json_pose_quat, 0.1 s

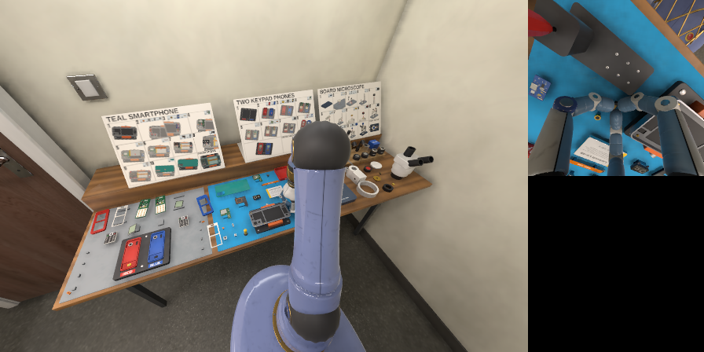R 434 -147 0, 0 -1 -100, -12 99 -1, 7, tips 0 -12 133, 10 6 133, -10 6 133. Base. Camera 18 124 648, 69 -23 -69, -32 -95 0
{"arm": {"position": [0.434, -0.147, 0.000], "rotation": [0.002, 0.062, -0.998, 0.003], "gripper": 0.007, "thumb": [0.000, -0.012, 0.133], "index": [0.010, 0.006, 0.133], "middle": [-0.010, 0.006, 0.133]}, "base": [0.000, 0.000, 0.000]}

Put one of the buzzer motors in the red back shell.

{"arm": {"gripper": 0.003, "thumb": [0.000, -0.011, 0.132], "index": [0.008, 0.005, 0.131], "middle": [-0.008, 0.004, 0.131]}}
